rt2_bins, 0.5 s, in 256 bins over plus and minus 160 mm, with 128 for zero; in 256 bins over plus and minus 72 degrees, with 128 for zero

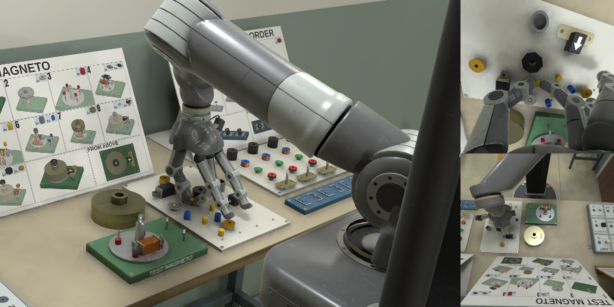R 631 -166 25, -7 -1 -100, -98 -17 7, 8, tips 0 -16 176, 30 115 164, 0 15 178, -30 115 165. Camera -412 871 778, 62 -68 -40, -70 -71 11

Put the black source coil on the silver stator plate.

0 128 128 128 128 128 128 238 128 125 129 128 128 128 128 132 128 128 126 131
